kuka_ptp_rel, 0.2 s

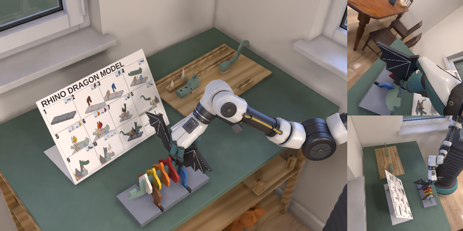R joints 45 -4 77 16 -84 -40, 648 -148 166, 14 -8 -99, 74 67 5, 3, tips 15 37 124, 23 56 125, 6 56 125, -10 43 56, -22 42 51. Torso joints 377. Base. Camera 682 698 1152, 0 -72 -70, -100 -3 3

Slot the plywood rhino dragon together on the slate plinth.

PTP_REL {A1 -0.80, A2 0.07, A3 -0.97, A4 0.12, A5 1.67, A6 -0.56}
GRIP(0.0)
